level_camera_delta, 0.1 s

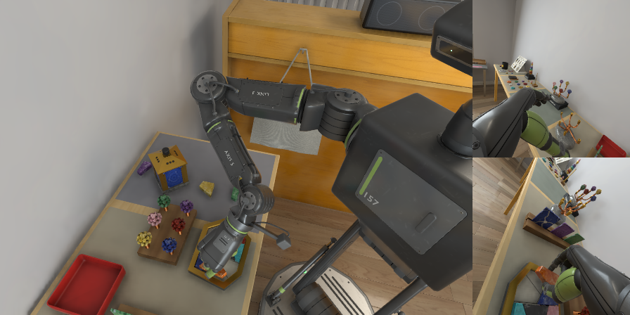R -30 699 297, -17 98 12, -63 -1 -77, 13, tips 15 29 124, 16 68 125, 6 45 63, -10 42 56, -22 42 51. L 79 410 -1, -77 55 32, 51 24 83, 96, tips 15 12 123, 21 -106 124, 4 -106 125, -13 -107 122, -28 -104 102. Base. Camera 755, 2 72 70, 100 -3 0

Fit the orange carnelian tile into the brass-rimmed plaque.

R504505499504498505487t501514496i502487496m500500500r500500500l501500500 L500500500 B500500500
